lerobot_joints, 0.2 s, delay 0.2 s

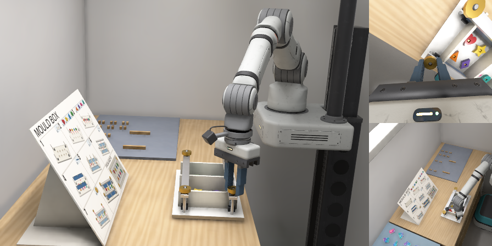R joints -69 60 60 0 59 -151, 310 657 83, 0 0 -100, 65 -76 0, 27. Torso joints 586. Base. Camera 431 1721 537, 1 -96 -27, -100 -2 4
{"j1.pos": -69.0, "j2.pos": 60.2, "j3.pos": 60.5, "j4.pos": 0.3, "j5.pos": 59.4, "j6.pos": -151.4, "grip.pos": 25, "t1.pos": 586.2, "forward.pos": 0.0, "left.pos": 0.0, "turn_left.pos": 0.0}

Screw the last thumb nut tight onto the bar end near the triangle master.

{"j1.pos": -69.1, "j2.pos": 60.2, "j3.pos": 60.7, "j4.pos": -0.2, "j5.pos": 59.1, "j6.pos": -96.4, "grip.pos": 0, "t1.pos": 586.0, "forward.pos": 0.2, "left.pos": 0.0, "turn_left.pos": 0.0}
